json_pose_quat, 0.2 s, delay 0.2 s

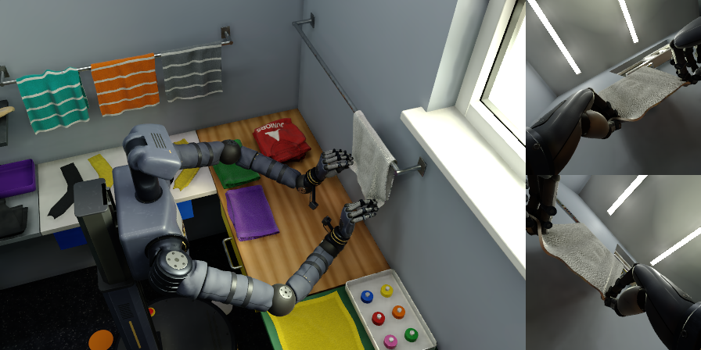R 728 -116 1106, 91 -5 41, -40 10 91, 0, tips 16 36 125, 21 49 125, 9 51 126, -13 47 122, -28 49 109. L 723 70 1114, 88 -28 39, 44 17 -88, 0, tips 15 -40 125, 21 -53 126, 3 -48 126, -12 -47 122, -28 -49 109. Base. Camera 108 -1082 2397, 18 67 -73, 96 -26 -1
{"right": {"position": [0.728, -0.116, 1.106], "rotation": [0.632, 0.382, 0.388, 0.552], "gripper": 0.000, "thumb": [0.016, 0.036, 0.125], "index": [0.021, 0.049, 0.125], "middle": [0.009, 0.051, 0.126], "ring": [-0.013, 0.047, 0.122], "little": [-0.028, 0.049, 0.109]}, "left": {"position": [0.723, 0.070, 1.114], "rotation": [0.588, -0.256, 0.491, -0.589], "gripper": 0.000, "thumb": [0.015, -0.040, 0.125], "index": [0.021, -0.053, 0.126], "middle": [0.003, -0.048, 0.126], "ring": [-0.012, -0.047, 0.122], "little": [-0.028, -0.049, 0.109]}, "base": [0.000, 0.000, 0.000]}

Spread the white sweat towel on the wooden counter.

{"right": {"position": [0.712, -0.117, 1.117], "rotation": [0.613, 0.392, 0.409, 0.551], "thumb": [0.020, 0.078, 0.101], "index": [0.018, 0.027, 0.114], "middle": [0.005, 0.038, 0.119], "little": [-0.028, 0.050, 0.109]}, "left": {"position": [0.705, 0.070, 1.123], "rotation": [0.578, -0.276, 0.502, -0.581], "thumb": [0.021, -0.081, 0.100], "index": [0.019, -0.029, 0.114], "middle": [0.005, -0.035, 0.118]}}
